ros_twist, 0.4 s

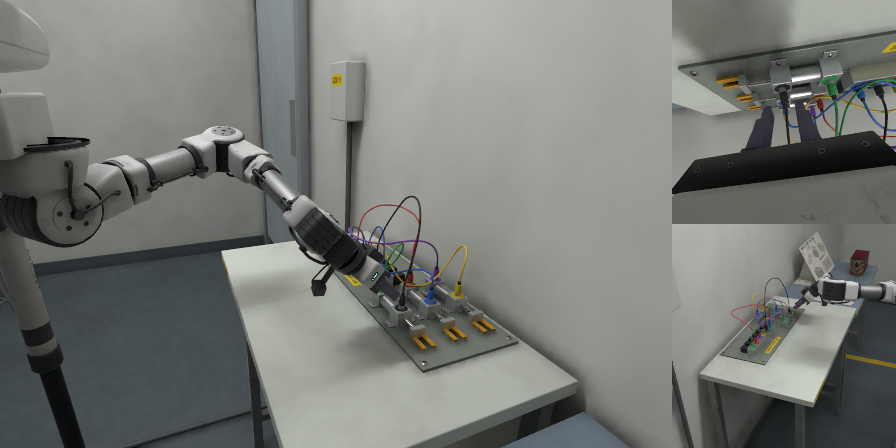R 801 -100 949, 71 9 -70, -12 99 0, 30. Base. Camera 431 -699 1335, 37 87 -33, 92 -38 1

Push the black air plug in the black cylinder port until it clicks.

twist: {linear: {x: 0.010, y: 0.000, z: -0.011}, angular: {x: 0.00, y: 0.00, z: 0.00}}
gripper: {position: 0.030}
cmd_vel: {linear: {x: 0.000, y: 0.000}, angular: {z: 0.000}}
